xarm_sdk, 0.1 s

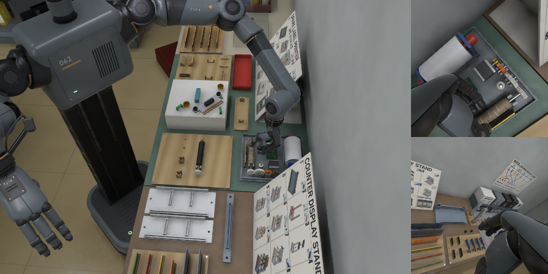R 539 -319 476, 0 0 -100, 100 0 0, 96, tips 17 -13 122, 29 106 123, 6 107 125, -18 107 121. L 497 364 75, -50 -47 -73, -53 -51 68, 27, tips 17 -26 123, 25 -69 125, 6 -69 125, -13 -40 67. Base. Camera 1017 -272 1125, -50 39 -77, 65 76 -5
right.set_servo_cartesian([538.6, -319.4, 476.3, -180.0, 0.0, 90.0])
right.set_gripper_position(850)
right.move_thumb(16.8, -12.7, 121.9)
right.move_index(29.1, 106.0, 123.5)
right.move_middle(5.6, 107.0, 124.6)
right.move_ring(-18.0, 106.8, 121.1)
left.set_servo_cartesian([496.7, 363.8, 75.5, 136.9, 0.3, -46.3])
left.set_gripper_position(236)
left.move_thumb(16.7, -25.7, 123.2)
left.move_index(25.5, -68.6, 124.7)
left.move_middle(5.6, -68.9, 124.9)
left.move_ring(-13.1, -40.2, 66.7)
base.move(0.0, 0.0, 0.0)

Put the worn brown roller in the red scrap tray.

right.set_servo_cartesian([538.6, -319.0, 476.5, -180.0, 0.0, 90.0])
left.set_servo_cartesian([494.5, 361.0, 53.3, 137.0, 0.3, -46.3])
left.move_thumb(16.8, -25.5, 123.2)
left.move_index(25.5, -68.5, 125.2)
left.move_ring(-13.1, -40.1, 66.0)
